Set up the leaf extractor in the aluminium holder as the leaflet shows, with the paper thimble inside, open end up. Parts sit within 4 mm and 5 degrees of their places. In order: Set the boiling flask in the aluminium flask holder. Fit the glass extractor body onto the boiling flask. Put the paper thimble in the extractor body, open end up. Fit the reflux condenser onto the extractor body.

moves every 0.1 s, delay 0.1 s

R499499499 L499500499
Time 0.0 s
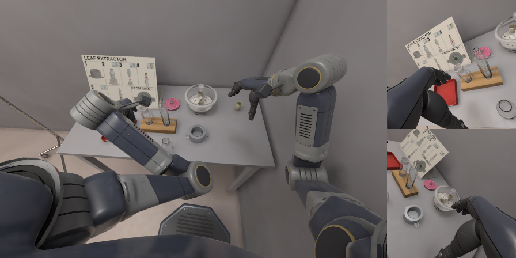C556 R539590342490599503454493589096t515488623i521606624m504606625r487607622l472604602e581606283 L441607335505600505531503405096t515512623i521394624m504394625r487393622l472396602e497603279

B500501505
B499504519
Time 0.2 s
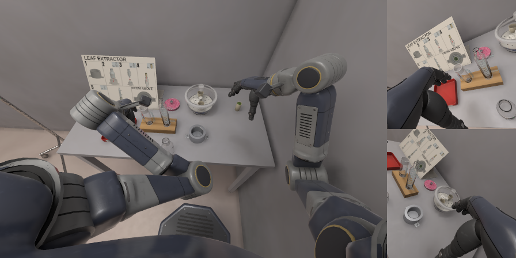C556 R539590342490599503454493589096t515488623i521606624m504606625r487607622l472604602e581606283 L441607335505600505531503405096t515512623i521394624m504394625r487393622l472396602e497603279

R499500499 B497507537
L497500499 B496510551
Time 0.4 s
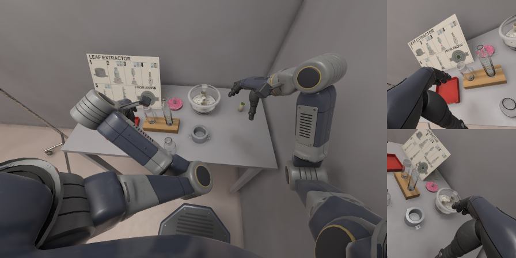C556 R539590342489599503454492589096t515488623i521606624m504606625r487607622l472604602e581606282 L441606335505600505531503405096t515512623i521394624m504394625r487393622l472396602e497603279

B495512559
B495513561
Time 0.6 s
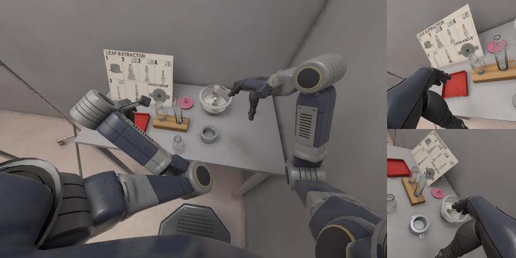C556 R539590342489599503454493589096t515488623i521606624m504606625r487607622l472604602e582606282 L441607334505600505531503405096t515512623i521394624m504394625r487393622l472396602e498603279

B495511556
B497509546
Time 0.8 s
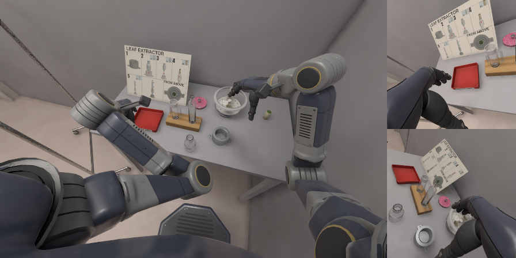C556 R539590342490599503454493588096t515488623i521606624m504606625r487607622l472604602e583606282 L441607334506600505531503405096t515512623i521394624m504394625r487393622l472396602e499603279

B498506530
B499502512
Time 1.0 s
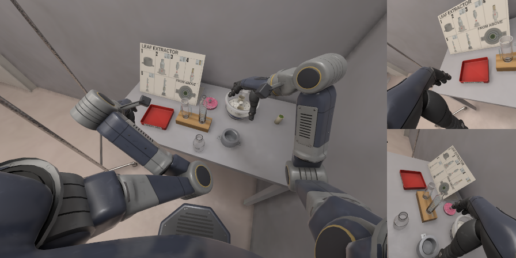C556 R540590342490599503454493589096t515488623i521606624m504606625r487607622l472604602e583606283 L441607335506600505531503405096t515512623i521394624m504394625r487393622l472396602e499603279

hold
hold
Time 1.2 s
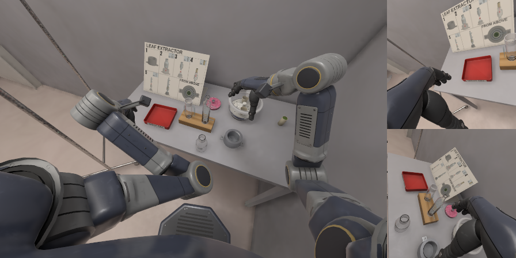C556 R540590342490599503454493589096t515488623i521606624m504606625r487607622l472604602e581606283 L441607335506600505531503405096t515512623i521394624m504394625r487393622l472396602e498603279

hold
hold
